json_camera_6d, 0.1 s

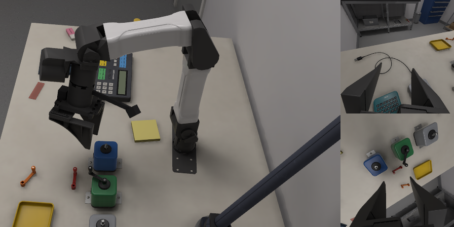R -190 59 1001, -24 84 50, -12 48 -87, 62. L -168 450 683, -90 4 44, 35 -55 76, 75. Camera 1718, 15 -68 -72
{"right": {"position": [-0.190, 0.059, 1.001], "rotation": [0.963, 0.268, 0.013, -0.122, 0.480, -0.869], "gripper": 0.062}, "left": {"position": [-0.168, 0.450, 0.683], "rotation": [-0.269, -0.836, -0.479, 0.349, -0.548, 0.760], "gripper": 0.075}}

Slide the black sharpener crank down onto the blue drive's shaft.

{"right": {"position": [-0.191, 0.075, 0.985], "rotation": [0.949, 0.164, 0.271, 0.131, 0.576, -0.807], "gripper": 0.032}, "left": {"position": [-0.168, 0.450, 0.683], "rotation": [-0.269, -0.835, -0.479, 0.349, -0.548, 0.760], "gripper": 0.075}}
